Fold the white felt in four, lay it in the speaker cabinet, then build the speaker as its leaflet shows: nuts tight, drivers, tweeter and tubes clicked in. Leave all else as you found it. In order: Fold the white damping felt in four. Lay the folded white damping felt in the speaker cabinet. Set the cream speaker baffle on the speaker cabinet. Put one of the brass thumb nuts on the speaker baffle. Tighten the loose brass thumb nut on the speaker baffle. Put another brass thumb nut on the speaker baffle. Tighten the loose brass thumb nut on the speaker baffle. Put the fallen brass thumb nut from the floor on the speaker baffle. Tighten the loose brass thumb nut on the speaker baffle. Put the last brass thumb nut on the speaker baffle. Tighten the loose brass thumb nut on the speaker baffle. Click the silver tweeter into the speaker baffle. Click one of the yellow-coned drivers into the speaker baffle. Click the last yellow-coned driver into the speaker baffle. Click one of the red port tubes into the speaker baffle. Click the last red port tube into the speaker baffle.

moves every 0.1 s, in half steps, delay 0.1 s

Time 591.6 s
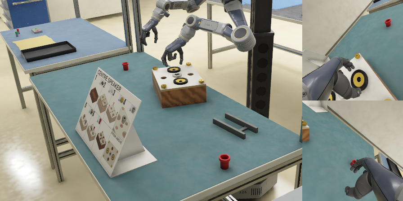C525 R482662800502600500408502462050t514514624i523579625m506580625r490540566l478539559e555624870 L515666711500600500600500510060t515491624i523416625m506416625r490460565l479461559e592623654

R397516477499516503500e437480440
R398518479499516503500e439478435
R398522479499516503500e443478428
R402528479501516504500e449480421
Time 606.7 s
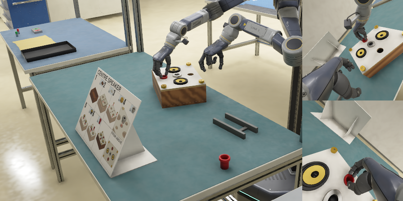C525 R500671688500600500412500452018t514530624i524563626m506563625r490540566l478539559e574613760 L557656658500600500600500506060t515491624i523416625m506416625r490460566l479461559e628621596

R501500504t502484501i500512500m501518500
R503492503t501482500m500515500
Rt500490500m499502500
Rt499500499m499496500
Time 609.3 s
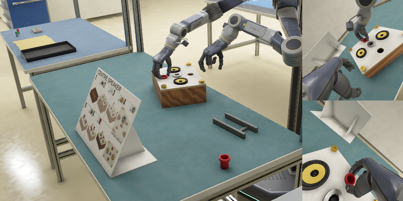C525 R500673688500600500412500452033t515521624i524568626m506569625r490540563l479539557e575615761 L557656657500600500600500506060t515491624i523416625m506416625r490460566l479461559e628621596

Rl501501498
Rr500500497l500500498
R503500503r500500497l500500498e497492497
R503494503
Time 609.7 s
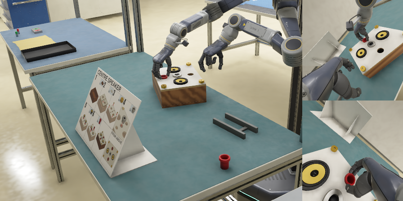C525 R500673688500600500412500452033t515520624i524567626m506569625r490540560l479540554e575615761 L557656657500600500600500506060t515491624i523416625m506416625r490460566l479461559e628621596

R503490503r500501498l500501498
R503486501
R503484501
Rm500492497r500501499l500501499
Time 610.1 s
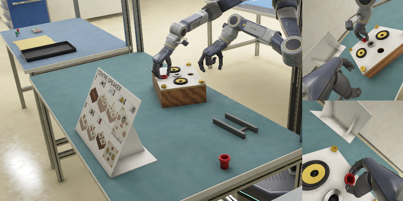C525 R500672688500600500412500452032t515521624i524568626m506569626r490541558l479540552e574613761 L557656657500600500600500506060t515491624i523416625m506416625r490460566l479461559e628621596

hold
Rt500504500i500497500m500497500r499501499
Rt500503500i500497500m500498500r499502499
Rt499495503i501500501m500499502r500499509l501498508
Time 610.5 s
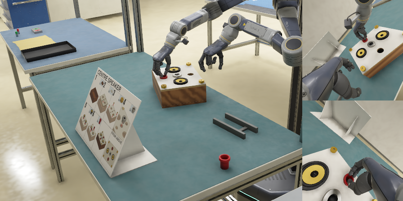C525 R500671688500600500412500452010t516535622i523559624m506561624r490542557l478541551e574613761 L557656657500600500600500506060t515491624i523416625m506416625r490460566l479461559e628621596

Rt499497502i501499501m500498501
Rt499499502i501499501m500498501
R503498503t499495501i500505501m500505501l500500502 L503498501t500497500i500502500m500503500
Rt499485501i500516500m500514501 L502502482500494500500t500495500i500505500m500505500
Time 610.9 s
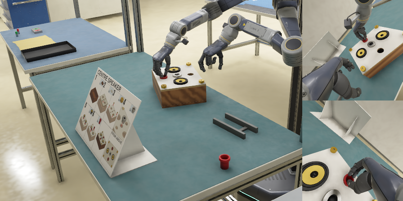C525 R500671688500600500412500452009t516534624i524557625m506559625r490540566l479539559e574613761 L557656657500600500600500506060t515491624i523416625m506416625r490460566l479461559e628621596

R503498501500498500500t499473500i500524500m500521501 L499504458500488500500
R503490501t500469499i500524500m500520500 L498506432500480500500t500495500i500502500
R503478501t500485499i500514500 L497508412500474500500t500499500i500501500e557490491
R503474503t500498500i500505500 L496508399500472500500e557488493
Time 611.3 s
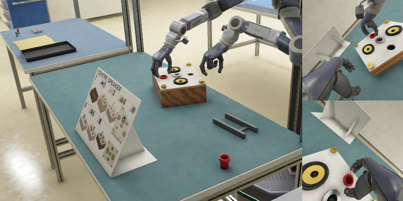C525 R500669688500600500413500451061t515506624i524583625m506581626r490540566l479539559e574613761 L556657646500600500598500518050t515486624i523420625m506420625r490460566l479461559e635621595

R503478503 L497508396498470501500e550490496
R503486501 L496508394498470501500e542494499
Rt500502500 L495506395500470500500e532494501
L495506395500470500500e524494502
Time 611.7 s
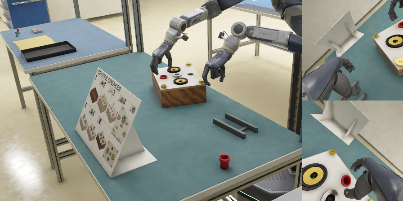C525 R500666688500600500413500452061t515508624i524585625m506584626r490540566l479539559e573611762 L555659623500600500592500539050t515486624i523420625m506420625r490460566l479461559e647619594

L495506395498470501500e517496500
R503498503 L496506394498470501500e508496499
L496506394498470501500e501496497
L495506395498470501500e494496496
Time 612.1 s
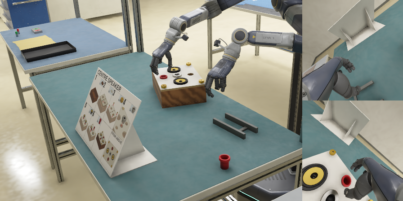C525 R500666688500600500413500451061t515509624i524585625m506584626r490540566l479539559e573611762 L553661599500600500581499559051t515486624i523420625m506420625r490460566l479461559e651617594

L495506395500470500500e488496496
L496506394500468500500e481494494
L496508394498468501500e476494494
L495510397499470503500e472494494
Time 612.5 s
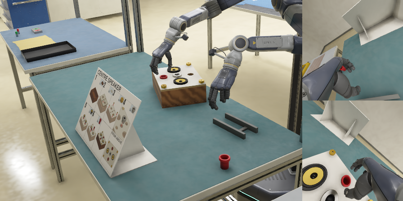C525 R500666688500600500413500451061t515509624i524585625m506584626r490540566l479539559e573611762 L552663575501600501565499576051t515486624i523420625m506420625r490460566l479461559e649616593

L495510397498470501500e465492492
L495512397498470501500e459490492
L493514398498470501500e450490493
L495518397498472501500e445490495
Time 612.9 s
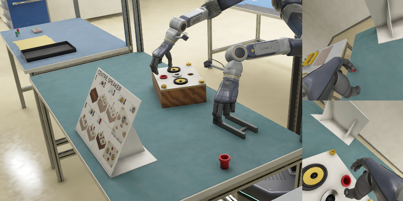C525 R500666688500600500413500451061t515509624i524585625m506584626r490540566l479539559e573611762 L551666552500600501546499589051t515486624i523420625m506420625r490460566l479461559e642614592

L494524400498476501500e437490498
L495532412496486501500e441494503
L497540430e449500506
L499542458498498501500e461504510
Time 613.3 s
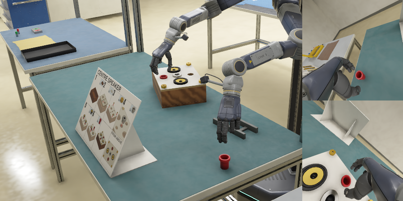C525 R500666688500600500413500451061t515509624i524585625m506584626r490540566l479539559e573611762 L549673531500600501533499594051t515486624i523420625m506420625r490460566l479461559e630612591

L500536483
L501520497
L503506503
hold
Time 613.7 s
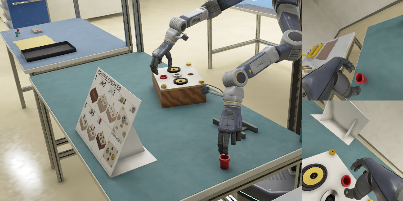C525 R500666688500600500413500451061t515509624i524585625m506584626r490540566l479539559e573611762 L549679527500600501532499595051t515486624i523420625m506420625r490460566l479461559e625613593

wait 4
L501498504
hold
hold
L499512498
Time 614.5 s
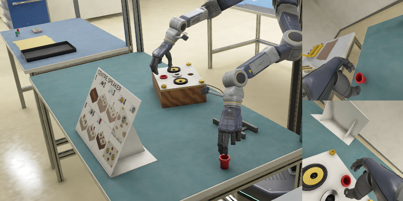C525 R500666688500600500413500451061t515509624i524585625m506584626r490540566l479539559e573611762 L549679527500600500532500595051t515486624i523420625m506420625r490460566l479461559e625614593

L496526495
L497532497
L499530498
L500526500
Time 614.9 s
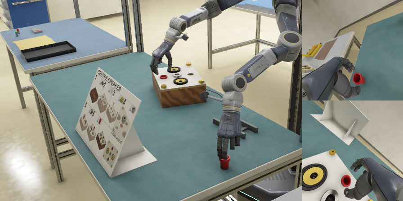C525 R500666688500600500413500451061t515509624i524585625m506584626r490540566l479539559e573611762 L548685526500600501532499595051t515486624i523420625m506420625r490460566l479461559e621615594

L503522501
L503512503
hold
hold
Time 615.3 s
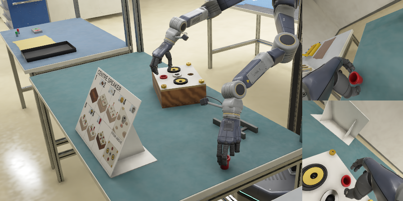C525 R500666688500600500413500451061t515509624i524585625m506584626r490540566l479539559e573611762 L548690526500600500532500595051t515486624i523420625m506420625r490460566l479461559e618617596

hold
R513490523500504500500 Lt500495500i500505500m500505500
R526482546500510500500
R539480571500514500500 L503496503i500505500m500505500
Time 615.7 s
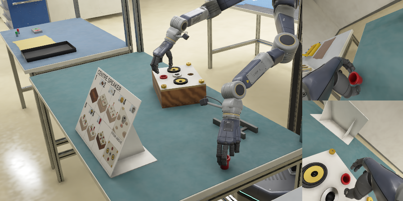C525 R502664691500600500411500453061t515509624i524585625m506584626r490540566l479539559e573611765 L548690526500600500532500595046t515484624i523423626m506423625r490460566l479461559e618617596

R550482586500516500500 Lt500496500i500505500m500505500
R553484595500518500500e528520590 Lt500496500i500505500m500505500
R555488599499520498500e535518587 Lt500496500i500505500m500505500
R555490599501520497500e541520581 Lt500501500i500505500m500502500
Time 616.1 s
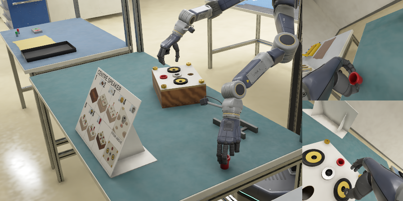C525 R512661709499600500406499465061t515509624i524585625m506584626r490540566l479539559e578616784 L548690526500600500532500595036t515480625i523429626m506429626r490460566l479461559e618617596

R556492598501518497500e548522576 Lt500497499i500502499m500502499
R556492598501518497500e555522571 Lt501488498i500504499m500505498r500500498l500500499
R555492599502518499500e560520567 L503494503t501480496i499507498m500508497r500500497l501500497
R555494601502520499500e565518563 L502478506t501485497i499506499m500506498
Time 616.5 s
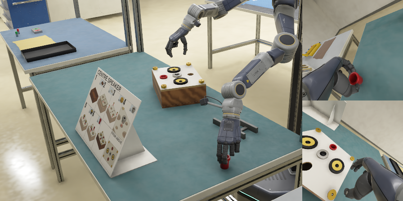C525 R523659730499600499402499479061t515509624i524585625m506584626r490540566l479539559e589621801 L548690526500600500532500595034t515479624i524430625m506430625r490460565l479461559e618617596

R557494600501520497500e571516559 L502460510t500486497i499507499m500507498r500500497
R557492600501518497500e575514553 L501450532r500500497l501500497
R555492599499518498500e579512549 L498452558
R553494595499516498500e581508544 L496458581t501485497i499508498m500508498r500500497e544502492
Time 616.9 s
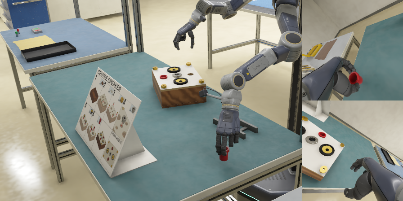C525 R535657752499600500400499493061t515509624i524585625m506584626r490540566l479539559e605625814 L547682530500600500532500595033t515478624i524430626m506430625r490460561l479461555e623615594

R548494587501510497500e578504537 L494464596t501483496i499509498m500509497r500499497l500500498e537502497
R536494568502504499500e561500526 L495468605t501481496i499510498m500510497e528506500
R526496546e543498518 L493472607t502480495i499510497r500499498l500499498e518510502
R514498525 L493474607r500499498e508510503
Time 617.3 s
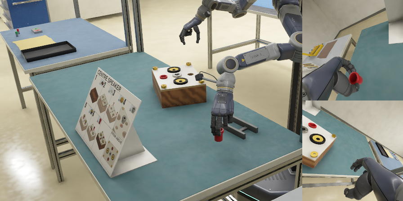C525 R544656768499600500400499500061t515509624i524585625m506584626r490540566l479539559e622627822 L546674551500600500532501595032t515478624i524431626m507430625r490459558l479461553e632616593

L493474607m499510497l500499499e498508505
L493476607e489508506
R503500501 L492478608r499499499l500499499e481508507
L492478610e473508508
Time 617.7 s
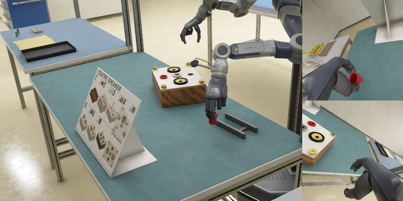C525 R545655770500600500400500500061t515509624i524585625m506584626r490540566l479539559e625626824 L544669574500600500532500595032t516478624i524431625m506430625r490459557l479460552e633618594

L492478610e465508509
L494478609e457508512
L494480609e452508514
L492480608e444508517
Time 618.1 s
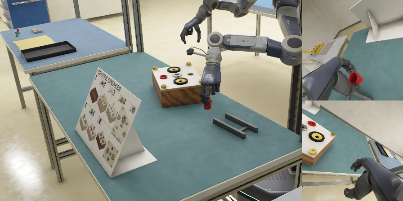C525 R545656770500600500400500500061t515509624i524585625m506584626r490540566l479539559e626626824 L542664597500600500532500595032t516478624i524431625m506430625r490458556l478459551e627620596

L492482608e438508523
L493482607e434508529
L493482607500498500500e430506535
L493484607e426506541
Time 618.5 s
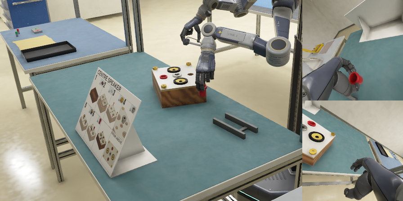C525 R545656770500600500400500500061t515509624i524585625m506584626r490540566l479539559e626626824 L540660621500600500532500595032t516478624i524431625m506430625r490458556l478459551e614622601

L493484607e424498543
L493486607e415462534
L493486607e404424528
L493486607e402416541
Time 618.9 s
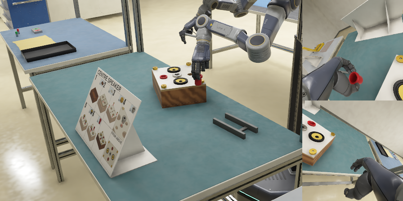C525 R545655770500600500400500500061t515509624i524585625m506584626r490540566l479539559e626626824 L539657644499600499531501595032t516478624i524431625m506430625r490458556l478459551e597620609

L493488607e411428559
L493490607e422442572
L495492607e433454583
L495496607e444466590
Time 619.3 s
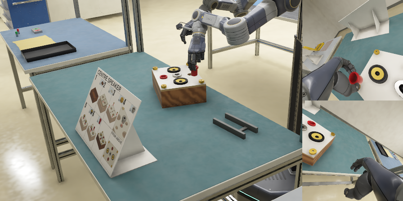C525 R545656770500600500400500500061t515509624i524585625m506584626r490540566l479539559e626627824 L537655668500600499531501595032t516478624i524431625m506430625r490458556l478459551e578604621

L495500605e452462593
L494512592e463464584
L496522574e474470578
L498528546e486480552
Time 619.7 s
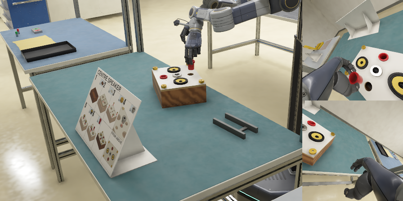C525 R545656770500600500400500500061t515509624i524585625m506584626r490540566l479539559e626627824 L535657690500600499531501595032t516478624i524431625m506430625r490458556l478459551e567596641

L501528519e495494526
L501518504
hold
hold
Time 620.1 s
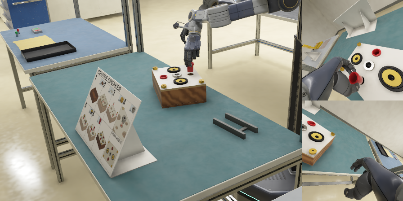C525 R545656770500600500400500500061t515509624i524585625m506584626r490540566l479539559e626626824 L535661694500600499531501595032t516478624i524431625m506430625r490458556l478459551e565594649

hold
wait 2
L502500495
R501500497 L503500492
hold
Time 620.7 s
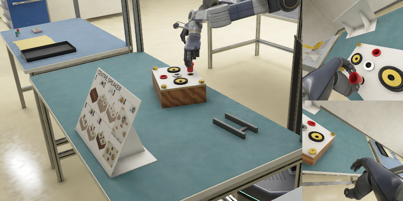C525 R545656770500600500400500500061t515509624i524585625m506584626r490540566l479539559e626626824 L535661694500600500531500595032t516478624i524431625m506430625r490458556l478459551e565594648

R503498497
hold
Lt500480495i498510498m501510497r500499500l500499500
hold
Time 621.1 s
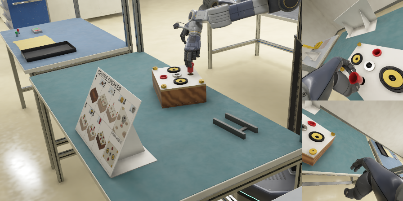C525 R545656770500600500400500500061t515509624i524585625m506584626r490540566l479539559e626627824 L535662693500600500531500595032t516478624i524431625m506430625r490458556l478459551e565594648

L502500499
L501504497
L501510497
L501512497
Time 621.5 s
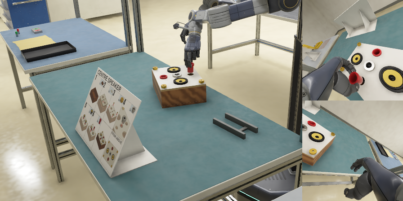C525 R545656770500600500400500500061t515509624i524585625m506584626r490540566l479539559e626627824 L535662694500600500531500595032t515478624i524431625m507430626r490457556l478458551e565594648

L502512499
L504512499
L504514499
L502516499
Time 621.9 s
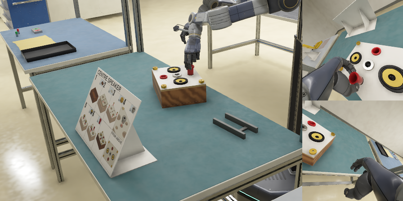C525 R545656770500600500400500500061t515509624i524585625m506584626r490540566l479539559e626627824 L535665693500600500531500595032t515478624i524431625m507430626r490457556l478458551e566596648

L502522499t502480495
L502528499
L501530497
L501522497e500508506
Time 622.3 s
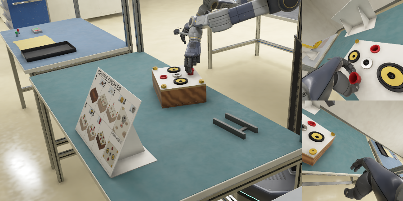C525 R545656770500600500400500500061t515509624i524585625m506584626r490540566l479539559e626627824 L535670694500600500531500595032t515478624i524431625m507430626r490457556l478458551e566599649

L502510499e500502504
L504502499e499498503
hold
hold
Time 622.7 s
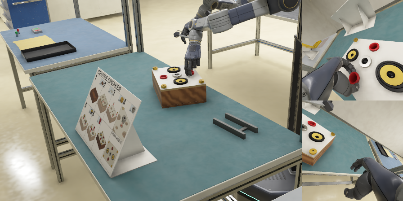C525 R545656770500600500400500500061t515509624i524585625m506584626r490540566l479539559e626627824 L535673693500600500531500595032t515478624i524431625m507430625r490457556l478458551e566600649

Lt501489498i499506499m500506498
L502500499500498500500t500499500i500501500m500501500
L502492499t500501500i500499500m500499500
L502482499t500502500i500497500m500497500
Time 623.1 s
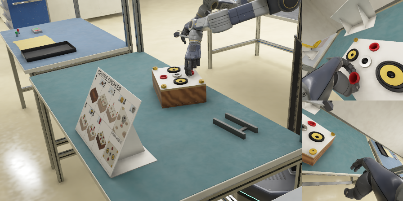C525 R545656770500600500400500500061t515509624i524585625m506584626r490540566l479539559e625627824 L535673693500600500531500595033t515479624i524430626m507430626r490457556l478458551e566599650

L502478499t500503500i500496500m500496500
L504480499
L504488499i500497500m500497500r500501501l500501501
Lt500500499m500499500r500502504l500500503
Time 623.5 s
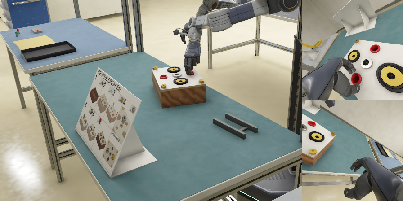C525 R545656770500600500400500500061t515509624i524585625m506584626r490540566l479539559e625627824 L535669694500600500530500595040t515482625i524427626m507426626r490457556l478458551e566598649

L501498497t500499500r500501503l500501504
Lm499500500r500501507l501502506
Lt500496501i500506500m499505500r500501507l501503506
Lt500488500i500512500m499512500
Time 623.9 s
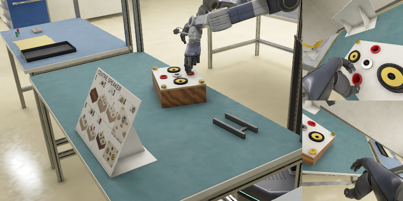C525 R545656770500600500400500500061t515509624i524585625m506584626r490540566l479539559e626627824 L535669694500600500530500595042t515482624i524425626m507425626r490459560l478459555e566598649

Lt500496499i499503499m500503499
Lt500489498i499506499m500506498r500500499l500499499
Lt500496500i500504500m500504500r500500501l500499500
Lt500498500i500504500m500504500
